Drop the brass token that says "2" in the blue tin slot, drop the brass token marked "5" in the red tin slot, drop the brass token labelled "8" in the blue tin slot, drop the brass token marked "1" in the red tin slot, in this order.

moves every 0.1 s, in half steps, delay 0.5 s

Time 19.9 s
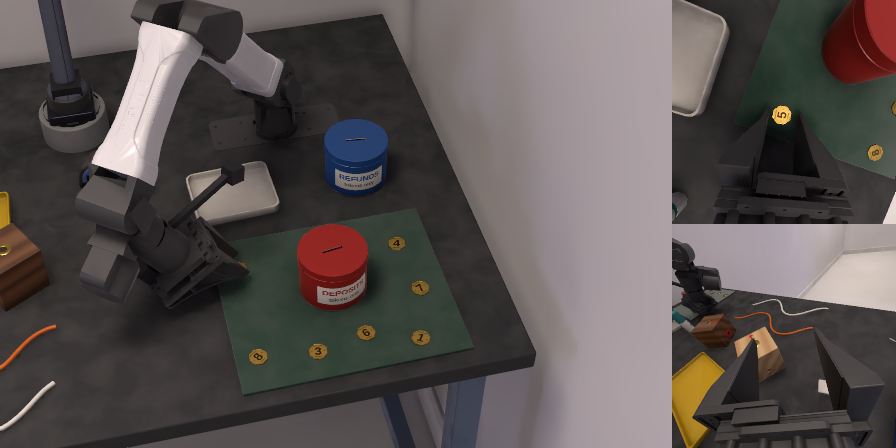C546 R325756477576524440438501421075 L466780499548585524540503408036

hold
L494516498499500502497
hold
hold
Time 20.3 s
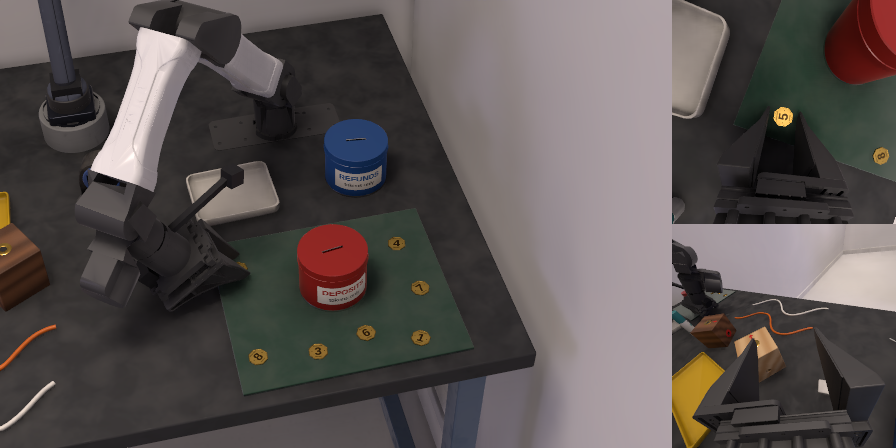C546 R325756477577524440438501421075 L466781500549584525540504409036

hold
hold
hold
L494516498501500504497
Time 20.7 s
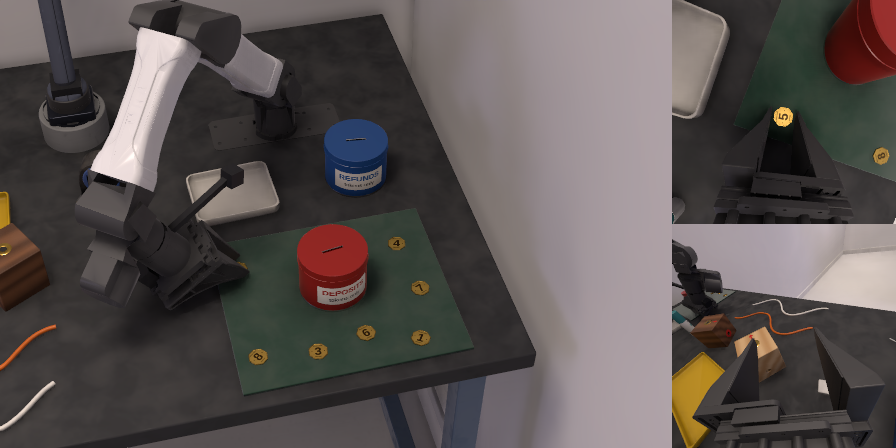C546 R325756477577524440438501421075 L466781500549584525540504408031

L495516496501500504496
hold
L492516498499500504497
hold
L494516498501498504497
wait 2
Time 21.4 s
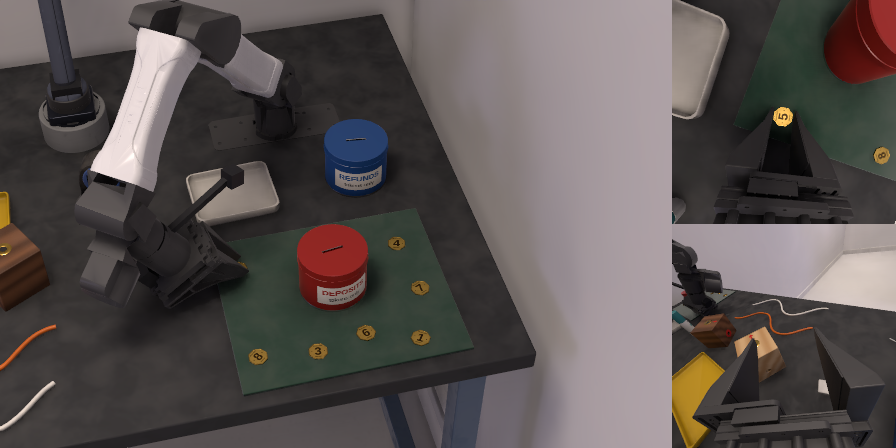C546 R325756477576524440438501421075 L466781500549584525540504408027

L498496499495498503497
L504474499491494504500
L509458496481486507500
L514450494474478512500
L521450493467470514500
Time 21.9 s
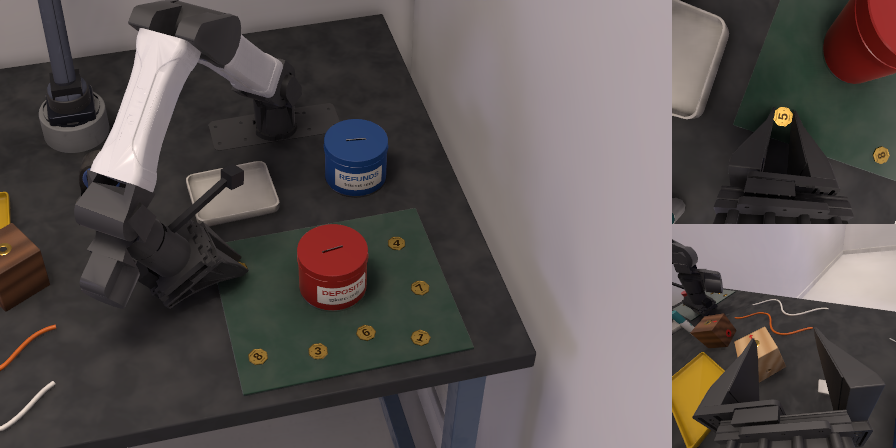C546 R325756477576524440438501421075 L466781500549584525540504408024

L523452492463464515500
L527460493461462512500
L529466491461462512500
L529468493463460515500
